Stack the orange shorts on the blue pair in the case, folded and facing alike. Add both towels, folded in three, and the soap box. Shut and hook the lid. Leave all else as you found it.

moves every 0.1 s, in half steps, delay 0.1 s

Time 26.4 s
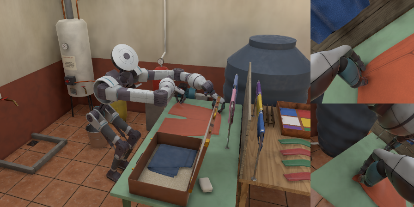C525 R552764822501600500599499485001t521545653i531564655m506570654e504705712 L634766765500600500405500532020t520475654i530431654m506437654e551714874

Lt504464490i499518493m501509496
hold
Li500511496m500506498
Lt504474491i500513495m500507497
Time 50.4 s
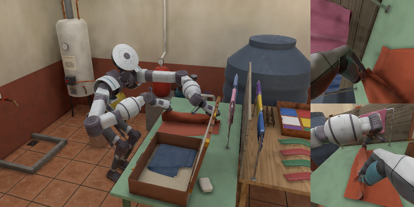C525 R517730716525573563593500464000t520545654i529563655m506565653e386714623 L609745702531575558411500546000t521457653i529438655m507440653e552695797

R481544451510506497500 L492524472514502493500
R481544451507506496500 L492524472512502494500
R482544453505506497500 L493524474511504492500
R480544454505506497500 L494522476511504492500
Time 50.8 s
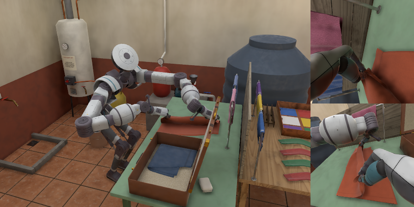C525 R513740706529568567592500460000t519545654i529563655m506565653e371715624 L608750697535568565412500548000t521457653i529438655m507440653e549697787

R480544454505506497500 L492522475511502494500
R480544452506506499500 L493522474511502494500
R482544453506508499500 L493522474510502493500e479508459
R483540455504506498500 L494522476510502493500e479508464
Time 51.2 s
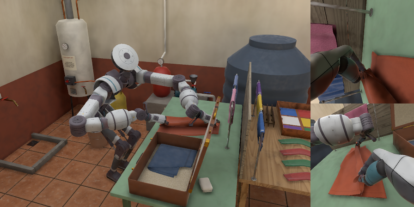C525 R510749696533564569590500457000t519545654i529563655m506565654e360715626 L607754692539561569413500549000t521457654i529438655m507440653e545700779

R484534461504506498500 L494518480511502494500e480506465
R486528469 L496516484507502496500e484510474
R489520479502504499500 L499510489504502495500
R494510488
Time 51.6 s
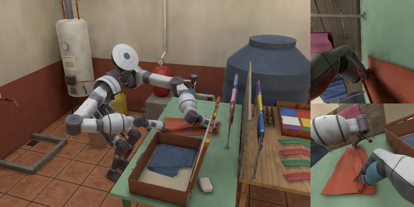C525 R507756688537562569588500453000t519545654i529563655m506566654e354713628 L605758687542554573413500550000t521457654i529438655m507440653e541702772

hold
Rm501490495
hold
L503500501
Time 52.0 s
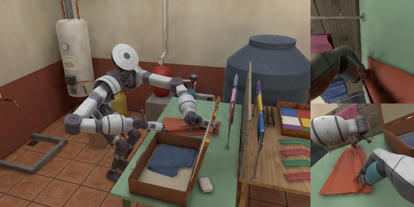C525 R506758687538561569588500452000t519545654i529563655m506567655e352713628 L605759687543553573414501550000t521457654i529438655m507440653e540703771

hold
hold
R498500496 L501502497
R495502491499502503500 L500504491
R490502485496504505500 L498504483502502499500
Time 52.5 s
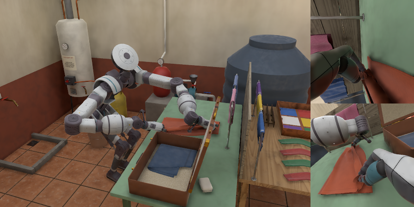C525 R506758686538561569588500452000t519545654i529563655m506567655e352713628 L605759686543553573414501550000t521457654i529438655m507440653e540703770

R487502480493506504500 L497506477504502498500e483518473
R485504476493506504500 L495506473504500498500e477524469
R487506475496506505500 L497508472504500498500e475526470
R489504479496506505500 L499506476e480522474
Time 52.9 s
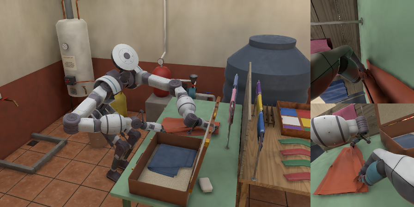C525 R504759682539564566586500449000t519545654i529563655m506567655e350711629 L604760682543551574414500550000t521457654i529438655m507440653e536706765

R490502485 L501506484e487520484
R494500492496502502500 L503502492
L502500499501502497500
R497500499t506533486
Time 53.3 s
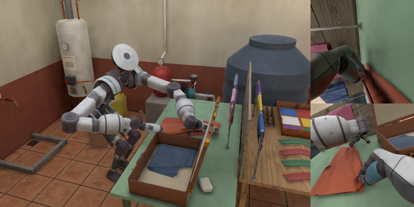C525 R503759679540566563585499447000t519545654i529563655m506568655e348710630 L603761678543550575414500550000t521457654i529438655m507440653e532710760

hold
hold
R500500504 L505500506
R504498512501500502500 L507500514498500501500e514510518
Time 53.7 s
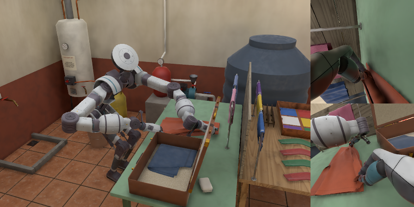C525 R503760679540566563584499446000t519545654i529563655m506568655e347710630 L603761678544550575414500551000t521457654i529438655m507440653e532710760

R506498520503498501500 L511498521e520516530
R509500527 L513498529496500502500e526514536
R512500532502496499500 L515498533
R512498532502496499500 L513498534498502501500
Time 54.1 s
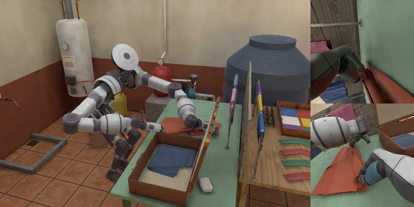C525 R504759683540565564585500447000t519545654i529563655m506568655e350711629 L604761682543552574414500550000t521457654i529438655m507440653e536712765

R509500527503498501500 L510500528498502501500
R507500521503498501500 L509498522498500501500
R505500513 L506498512
hold
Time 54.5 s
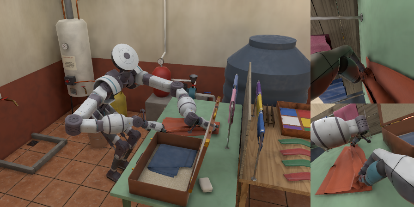C525 R506759688539564566586500449000t519545654i529563655m506567655e354714628 L606760687543553573414500551000t521457654i529438655m507440653e540712772

hold
Lt504467487
Rt505527490i500484493m500494496 Lt503473490i500515493m500501498
Rt503507496i501503499m500507498 Lt501492496i501497499m499487501
Rt502487500i501519500m500517500 Lt500511500i501479500m499479502
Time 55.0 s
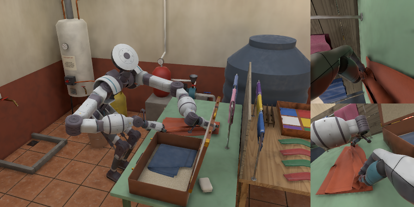C525 R507759688539564566586500449000t519546653i529564655m506568655e354714628 L606760687543553573414500551000t521456653i530437655m506439653e540712772

Rt502481500i500521500m500514499 Lt500517500i500482499m500475502
Rt501478501i500521499m500515500 Lt500520501i500478500m500484501
Rt500490500i500511499m500508500 Lt500510500i500488500m500491500
Ri500504500m500504501 Lt500502500i500494500
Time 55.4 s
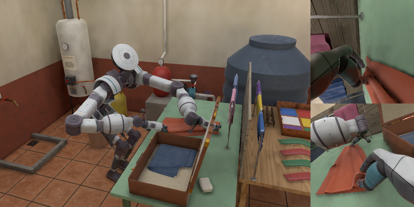C525 R506759688539564566586500449039t521527653i530587655m506587654e354714628 L606760687543553573414500551038t522473653i530414654m506414654e540712772

Rt500501500
Li500501500
Ri500499500
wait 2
R493492490496500502500t500498500i500502500m500502500 L496494488496500502500t500503500i500497500m500497500
R487482480493500504500t500494500i500506500m500506500 L492484475494500505500t500506500i500494500m500494500
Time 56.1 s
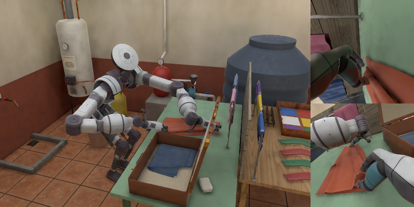C525 R506759688538565566586500449041t521527653i530589655m506589655e353713628 L606760686543553573414500551041t522473653i530411654m506411654e540712772

R482470466488500506500t500491500i500509500m500509500 L485474463489500508500t500509500i500491500m500491500
R480462461486500507500t500489500i500511500m500510500 L481468458484500508500t500511500i500489500m500489500
R484458470482498509500t500490500i500509500m500509500 L483464468480498510500t500510500i500491500m500491500
R492456484481496512500 L490460485479498511500e510476511
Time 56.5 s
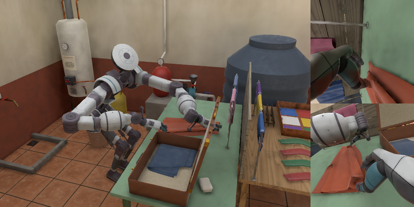C525 R502753681536572560586500449061t521517653i530599655m506599655e350710629 L603755679540562568414500551062t522483653i530401655m506400654e538710768

R500456496480494513500 L494460501479496511500t500503500
R504456498479494511500 L495462507476494510500
R506458499479494511500e535492489 L491464509477494512500
R506460499480494510500 L489464510479494511500
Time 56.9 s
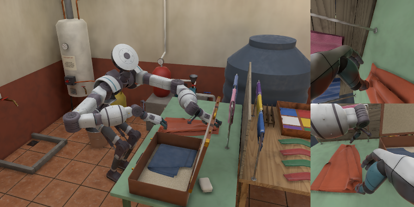C525 R502744679528582550588499452070t521513653i530602655m506603655e352708628 L601748679532575558412501548070t521487653i530397655m506397654e541706772

R509460500479494511500 L488464511479494511500
R509462500479494511500 L487466514477494512500
R513462500479494511500 L487466518477494512500
R515466499480494510500 L483470520479494511500
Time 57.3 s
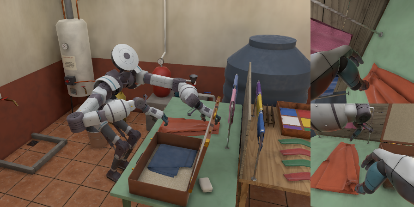C525 R503736678519591536590499456070t521513653i530603655m506603655e363707625 L597740681523587544410501544070t521488653i530397654m506397654e546706782

R515470499482494509500 L483474520481494512500e518498538
R514476497484494508500 L485478519483494511500
R512482498486496507500 L489480517486496507500
R511486499489498506500 L491488514489498506500
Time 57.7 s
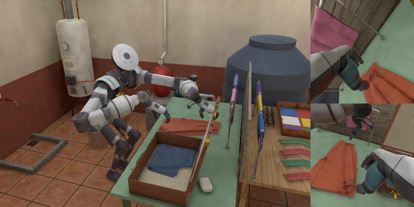C525 R505731678513595527591500459070t521513653i530603655m506603655e371706624 L594736684516592535409501541070t521488653i530397654m506397654e549706788

R507492501495498503500 L495494507
L499498503499498503500
hold
R499500498
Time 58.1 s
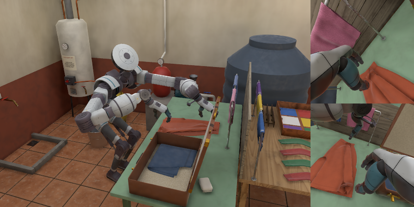C525 R506730678510597524592500460070t521513653i530603655m506603655e376706623 L593735685513594531408500540070t521488653i530397655m506397654e551707792

R500500500498500501500t500504500i500499500m500498500 Lt500497500i500502500m500502500
R500504504496498502500t500507500i500495500m500495500 L504504503496500500500t500494500i500505500m500505500
R500510509494498501500t500510500i500492500m500491500 L507508505492498502500t500491500i500509500m500508500
R503516514490496503500t500511500i500490500m500489500 L513512511490496503500t500489500i500511500m500510500
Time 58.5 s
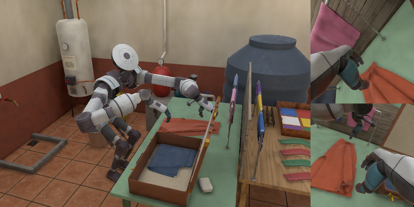C525 R506730678510597522592500461062t521517653i530600655m506600655e376706623 L593735685513595530408501539063t522484653i530401655m506400654e551707792

R503518519487494505500t500504500i500498500m500498500 L514514513487496505500t500499500i500502500m500502500
R503520523483494507500t500506499i500495499m500498499 L515520517483496507500t500494499i500504499m500502499
R502522526480494506500t500498500i500497500m500498500 L519522519481496507500t500501500i500501500m500501500
R502524526480492506500t500501500i500495500m500495500 L519522519480494506500t500497500i500504500m500505500
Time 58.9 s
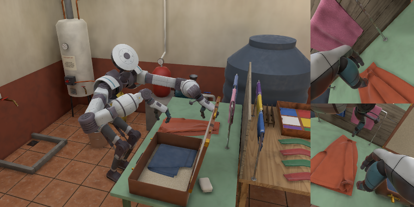C525 R507735682506599511594499465046t521526653i530591654m506593654e384707623 L596739688508598519407501536048t522476653i530409654m506407654e553713799

R501526524480492506500t500499500i501500500m500499500 L519522519480494506500t500497501i500503501
R501526524480492506500t501512499i500493499m500497499e546498501 L518520518480494506500t500496500m500504500e508524541
R502524526480492506500t500500501i500498500m500498500 L521520518481494507500t500492499i500505499
R502524526481492507500t500499500i499500500m499500500 L519520519481494507500t501482496i499512497m500506499
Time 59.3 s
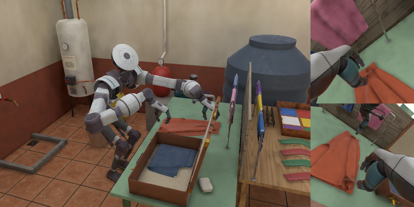C525 R507740686502600499595498469038t522530653i530587654m506590654e390708623 L600743691504600507405502532042t522473653i530411655m506411654e554717806

R502526526481492507500t499497500i500502500m500499500 L519524519480496506500t500499500i500501500m500501500
R504526525480492506500i500501500 L518522518480496506500t499505501i500496501m500499500
R502526526480492506500t500501500m500499500 L519524519480494506500m500497501
R500526527480492506500 L518522518480494506500
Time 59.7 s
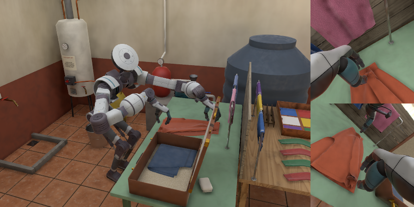C525 R507745690498599485597498475040t521527653i530588654m506588654e400709623 L603747694499600493404501529036t521470653i530414654m506413654e555724814

R500526525480494506500 L519524519480494506500t500502500
R501524524481494507500 L517520516483494507500
R502522521483494507500 L515518517485496506500
R501516515487494505500 L510514511487498505500
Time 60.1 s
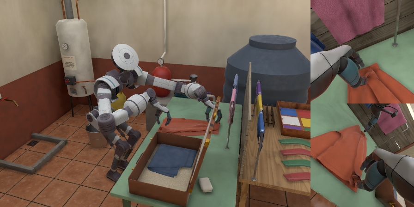C525 R507750695495596472598499480040t521528653i530588654m506588654e411710625 L607751697495598481403500524040t521472653i530412655m506411655e554731822

R499512512490496503500 L507512510490498503500
hold
hold
hold
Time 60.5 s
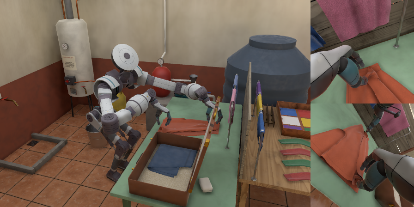C525 R507752697494594466598500482040t521528653i530588654m506588654e416711626 L608753699494597475403500523040t521472653i530412655m506411655e554734826

hold
R501506497500496500500e493494499 L500506500502498499500
R501512497502494499500 L499514498504498498500
R498520496502490499500 L498522496506496499500
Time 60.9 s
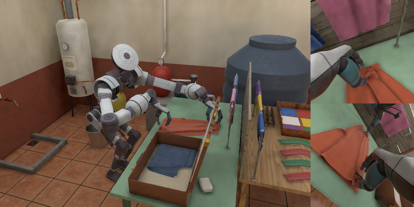C525 R508753696495594466599500484040t521528653i530588654m506588654e415711626 L608754699495597476403500523040t521472653i530412655m506411655e553734825

R497524495504486500500 L498528496508496498500e501498488
R496528493504484500500 L495530496510496497500
R498526492504484500500 L496530497510496497500
R498522496504486498500 L496524497508496498500
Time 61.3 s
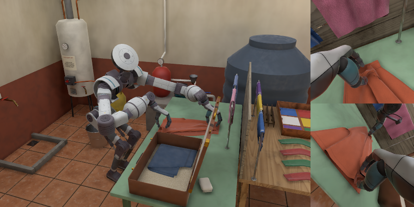C525 R507758695498595468600500493040t521528653i530588654m506588654e410713625 L608760698496598481402500520040t521472653i530412655m506411655e553734823

R498516496502490499500 L499520498506496499500
R499510498 L499510498
hold
hold
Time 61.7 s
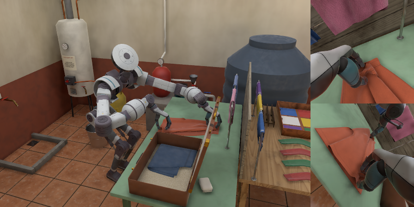C525 R507760695500595469600500499040t521528653i530588654m506588654e405714624 L607763698497599485402500518040t521472653i530412655m506411655e553735821

hold
Rt500502500i500497500m500497500 Lt500497500i500503500m500504500
Rt500504500i500496500m500496500 Lt500495500i500505500m500505500
Ri500495500m500496500 Lm500505500
Rt500504500i500495500m500495500 Lt500496500i500505500m500505500
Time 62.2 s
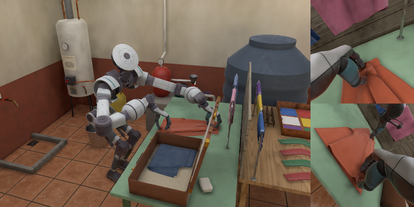C525 R507760695500595469600500499033t521531653i530585654m506585654e405714624 L607763698498599485402500518032t521468653i530416655m506416655e553735821

Rt500503500i500495500m500496500 Lt500497500i500505500m500505500
Rt500503500i500495500m500495500 Lt500497500i500505500m500506500
Rt500503500i500495500m500495500 Lt500496500i500505500m500506500
Rt500503500i500495500m500495500 Lt500496500i500505500m500506500
